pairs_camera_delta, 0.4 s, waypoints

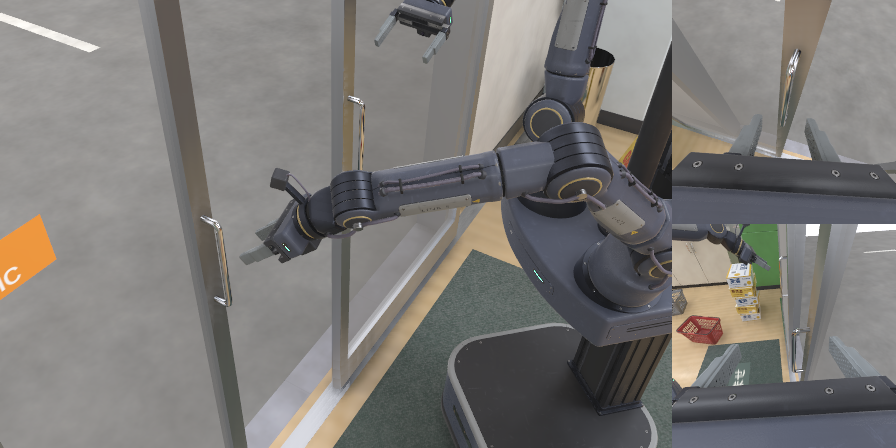R 144 -379 1441, -54 80 -27, -81 -41 41, 110. L -134 36 1124, -72 32 61, 33 -62 72, 53. Camera 1789, 0 -76 -65

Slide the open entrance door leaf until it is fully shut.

R: position x=-1 y=+0 z=+0 | L: position x=-67 y=+29 z=+61 rotation rx=+0.0 ry=-0.1 rz=+0.2 grip=-18
